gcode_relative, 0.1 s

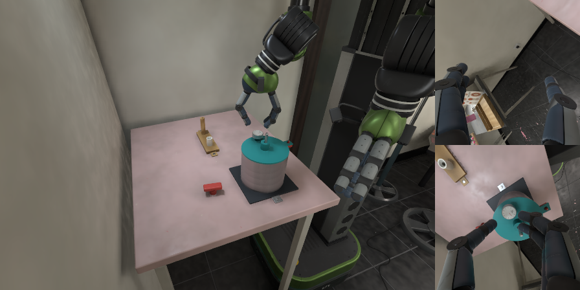R 371 60 185, 0 3 -100, -90 44 1, 35, tips 0 -27 145, 12 26 146, -12 26 147. L 355 365 203, 59 31 -74, -64 -38 -67, 126, tips 0 75 145, 12 -74 147, -12 -74 147. Camera 648 542 486, -25 -78 -57, -94 33 -3

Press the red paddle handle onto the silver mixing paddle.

T1 G91 G1 X14.5 Y4.1 Z-3.4 A0.1 B0.0 C-6.2 S35.6
T2 G91 G1 X-0.4 Y-0.3 Z0.2
